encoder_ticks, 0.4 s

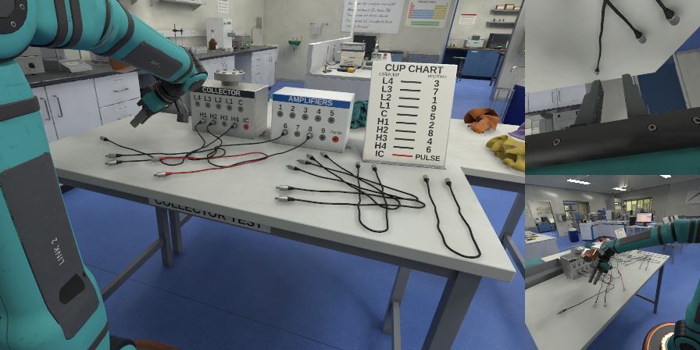R joints -6 -6 115 50 75 -103, 563 222 102, -4 74 -67, -100 -7 -1, 27. Camera -182 -386 364, 86 26 -43, 30 -95 3
1976,1976,3357,2618,2906,871,27

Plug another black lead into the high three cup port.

1951,2026,3375,2616,3054,679,27
